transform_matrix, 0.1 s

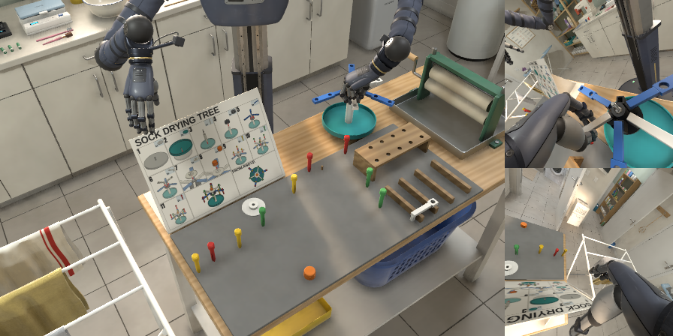R 546 -240 1194, 0 0 -100, 100 0 0, 96, tips 15 -12 123, 21 106 124, 4 106 125, -13 107 122, -28 104 102. L 283 344 1026, -1 -1 -100, 3 100 -1, 10, tips 14 -33 124, 23 -58 126, 6 -58 125, -10 -43 56, -22 -41 51. Base. Camera 1545 82 1984, -71 -5 -71, -2 100 -5
right matrix: 0.000 1.000 -0.002 0.546 1.000 0.000 0.001 -0.240 0.001 -0.002 -1.000 1.194; gripper: 0.096; thumb: 0.015 -0.012 0.123; index: 0.021 0.106 0.124; middle: 0.004 0.106 0.125; ring: -0.013 0.107 0.122; little: -0.028 0.104 0.102
left matrix: -1.000 0.029 -0.011 0.283 0.029 1.000 -0.010 0.344 0.011 -0.011 -1.000 1.026; gripper: 0.010; thumb: 0.014 -0.033 0.124; index: 0.023 -0.058 0.126; middle: 0.006 -0.058 0.125; ring: -0.010 -0.043 0.056; little: -0.022 -0.041 0.051
base: 0.000 0.000 0.000

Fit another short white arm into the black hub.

right matrix: 0.000 1.000 0.000 0.546 1.000 0.000 0.000 -0.240 0.000 0.000 -1.000 1.194
left matrix: -0.964 -0.264 -0.007 0.281 -0.264 0.964 -0.013 0.364 0.011 -0.011 -1.000 1.026; gripper: 0.000; thumb: 0.016 -0.044 0.121; index: 0.023 -0.052 0.123; middle: 0.006 -0.054 0.123; little: -0.021 -0.041 0.051
